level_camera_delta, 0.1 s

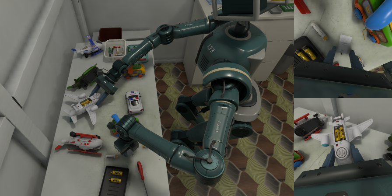R -263 821 634, -62 53 -57, -71 -8 70, 46. L -72 840 371, 0 100 0, 72 0 69, 43. Base. Camera 1614, 0 79 62, 100 0 0

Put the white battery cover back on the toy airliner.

R500499500500500500491 L500506500500501500500 B500500500
